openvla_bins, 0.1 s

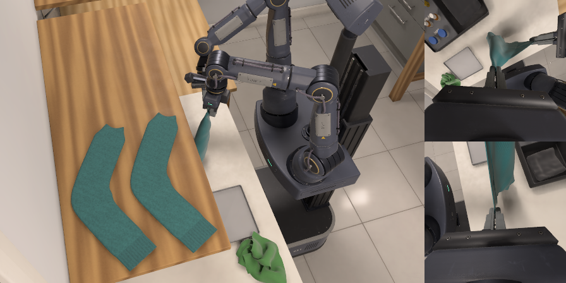R -20 -139 1684, 4 95 31, -99 7 -9, 2. L 4 -100 1476, -6 56 82, 31 -77 55, 2. Base. Camera 1466, 3 -57 -82

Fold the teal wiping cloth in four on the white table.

128 122 125 135 125 127 0 131 129 128 128 136 139 0 128 128 128
